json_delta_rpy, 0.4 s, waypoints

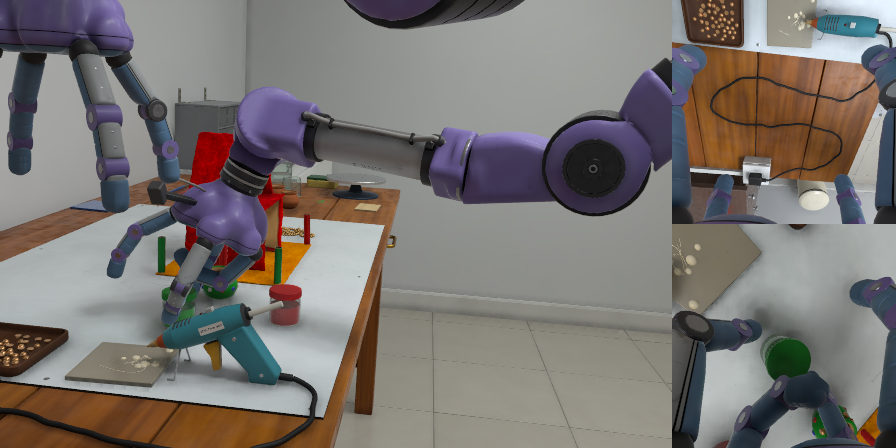R 790 -253 35, 40 15 -91, 34 -94 0, 70, tips 0 -45 179, 98 0 179, 0 45 179, 26 0 113. L 737 7 244, 0 0 -100, -40 -92 0, 195, tips 0 110 179, 110 0 179, 0 -110 179, -110 0 179. Camera 267 475 344, 37 -90 -21, -92 -39 5

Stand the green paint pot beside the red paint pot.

{"right": {"position": {"x": 0.0, "y": -0.1, "z": 0.2}, "grip": 0.24, "thumb": {"thumb_x": 0.0, "thumb_y": 16.7, "thumb_z": 0.5}, "index": {"index_x": 0.2, "index_y": 0.0, "index_z": -0.2}, "middle": {"middle_x": 0.0, "middle_y": -8.0, "middle_z": 1.4}, "ring": {"ring_x": 0.1, "ring_y": 0.0, "ring_z": -0.3}}, "left": {"position": {"x": 0.1, "y": 0.2, "z": 0.0}}}
